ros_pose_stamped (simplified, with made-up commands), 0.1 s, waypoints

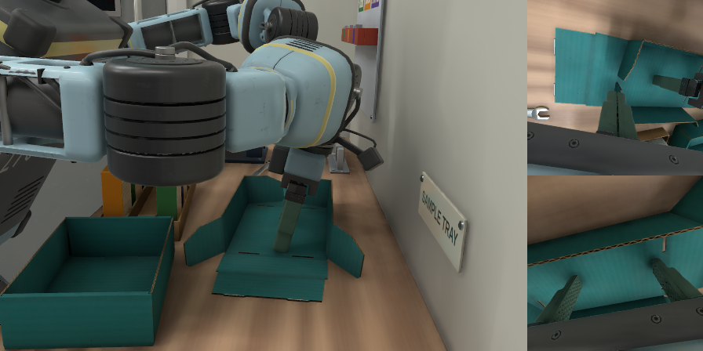R 492 -65 855, -23 1 -97, -5 -100 0, 95. L 488 98 924, -1 -28 -96, -7 -96 28, 0. Base. Camera 500 -756 1124, -5 96 -27, 100 6 2
right_pose: {position: {x: 0.4921, y: -0.0654, z: 0.8554}, orientation: {x: -0.993, y: 0.024, z: 0.118, w: 0.003}}
right_gripper: {position: 0.0952}
left_pose: {position: {x: 0.4885, y: 0.0978, z: 0.9238}, orientation: {x: 0.989, y: -0.034, z: 0.001, w: 0.142}}
left_gripper: {position: 0.0000}
base: {forward: 0.0000, left: 0.0000, turn_left: 0.000}

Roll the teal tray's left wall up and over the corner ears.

right_pose: {position: {x: 0.4921, y: -0.0654, z: 0.8334}, orientation: {x: -0.993, y: 0.024, z: 0.119, w: 0.004}}
right_gripper: {position: 0.0953}
left_pose: {position: {x: 0.4976, y: 0.1794, z: 0.8870}, orientation: {x: 0.999, y: -0.034, z: 0.002, w: 0.027}}
left_gripper: {position: 0.0050}
base: {forward: -0.0001, left: 0.0003, turn_left: 0.000}
